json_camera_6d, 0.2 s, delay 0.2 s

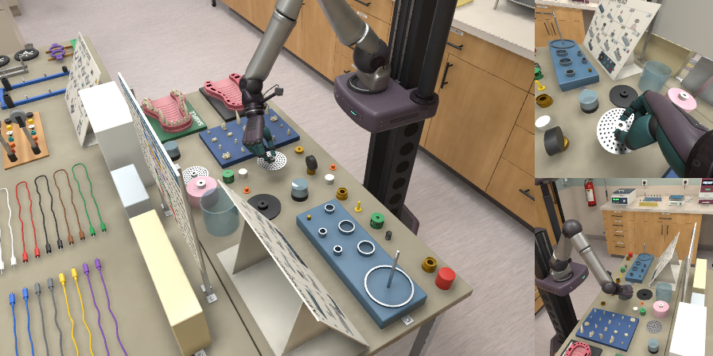R 11 -68 1318, 46 76 46, -38 63 -68, 8, tips 16 30 124, 15 62 125, 6 44 65, -10 41 58, -21 41 53. Base. Camera 923, -5 -74 -67
{"arm": {"position": [0.011, -0.068, 1.318], "rotation": [0.805, -0.133, -0.579, -0.381, 0.631, -0.675], "gripper": 0.008, "thumb": [0.016, 0.030, 0.124], "index": [0.015, 0.062, 0.125], "middle": [0.006, 0.044, 0.065], "ring": [-0.010, 0.041, 0.058], "little": [-0.021, 0.041, 0.053]}, "base": [0.000, 0.000, 0.000]}

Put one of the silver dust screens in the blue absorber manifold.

{"arm": {"position": [0.054, -0.062, 1.215], "rotation": [0.836, -0.185, -0.517, -0.287, 0.656, -0.698], "gripper": 0.000, "thumb": [0.018, 0.040, 0.121], "index": [0.017, 0.052, 0.122], "middle": [0.006, 0.045, 0.063], "ring": [-0.010, 0.043, 0.056], "little": [-0.021, 0.042, 0.052]}, "base": [0.000, 0.000, 0.000]}
